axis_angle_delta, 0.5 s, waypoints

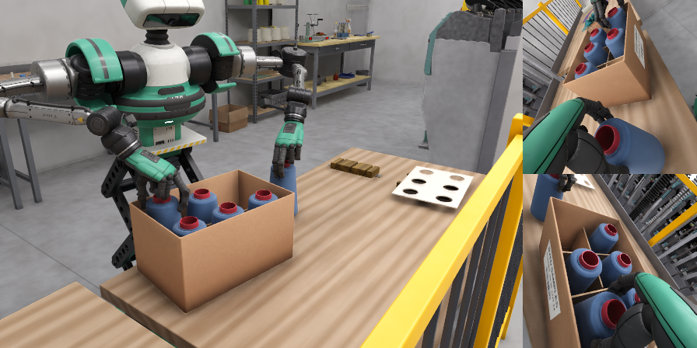R 397 -233 179, -1 -1 -100, 73 69 -1, 67, tips 15 6 125, 24 88 125, 6 89 126, -10 42 56, -22 42 51. L 382 181 154, 0 0 -100, -47 88 0, 69, tips 15 -5 125, 24 -89 126, 6 -89 125, -10 -40 65, -21 -39 59. Base. Camera 1183 -674 597, -67 64 -37, 69 72 0

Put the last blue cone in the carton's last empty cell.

right position: 0.0 0.0 -2.2; rotation: -0.27 -0.92 -0.27 0.2; gripper: 5.3; thumb: 0.1 2.7 -0.2; index: -0.1 -1.4 0.0; middle: 0.0 -1.4 -0.2; ring: 0.0 0.0 0.0; little: 0.1 -0.1 0.1
left position: 0.0 0.0 0.1; gripper: 5.2; thumb: 0.1 -2.7 -0.3; index: -0.1 1.4 -0.1; middle: 0.0 1.4 -0.2; ring: 0.0 0.0 -0.5; little: 0.1 -0.1 -0.4
base: 0.0 0.0 0.0
